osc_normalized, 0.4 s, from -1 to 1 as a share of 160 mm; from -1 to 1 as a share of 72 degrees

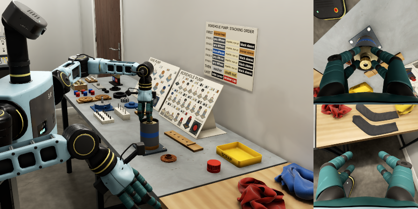R 476 -329 240, 60 22 -77, 34 -94 0, 56, tips 19 -36 131, 19 36 131, -19 36 131, -19 -36 131. L 394 483 159, 0 0 -100, 8 100 0, 21, tips 19 18 131, 19 -19 131, -19 -21 132, -19 21 132. Base. Camera 549 -1050 708, -6 95 -30, 100 7 0

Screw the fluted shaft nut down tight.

[0.000, 0.000, 0.000, 0.000, 0.000, 0.000, -0.02, 0.000, 0.000, 0.000, 0.000, 0.000, 0.000, 0.000, 0.000, 0.000, 0.000, 0.000, 0.000, 0.010, 0.030, -0.001, -0.002, 0.001, -0.221, 0.62, 0.000, 0.000, 0.000, 0.000, 0.000, 0.000, 0.000, 0.014, -0.012, 0.000, -0.006, -0.006, 0.000, 0.000, 0.000]
